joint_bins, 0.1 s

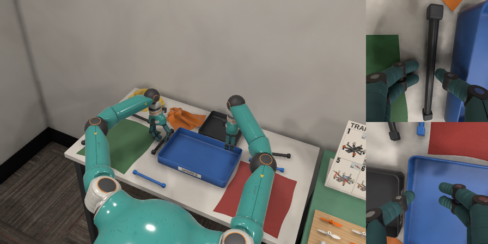R joints 129 31 -71 46 88 -97 -146, 672 -37 99, 10 -1 -100, -98 -17 -9, 36, tips 0 -27 145, 12 26 146, -12 26 146. L joints 109 69 -69 68 -75 87 -69, 636 288 21, 0 -23 -97, -5 -97 23, 24, tips 0 21 145, 12 -20 146, -12 -20 146. Torso joints 319. Base. Camera -487 -280 1163, 71 30 -64, 42 -91 5

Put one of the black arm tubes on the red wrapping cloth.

128 128 128 128 128 128 128 73 128 128 128 128 128 128 128 128 128 128 128 128 128 128 128 128 28 128 128 128 128 128 128 128 129 128 128 128 128 128
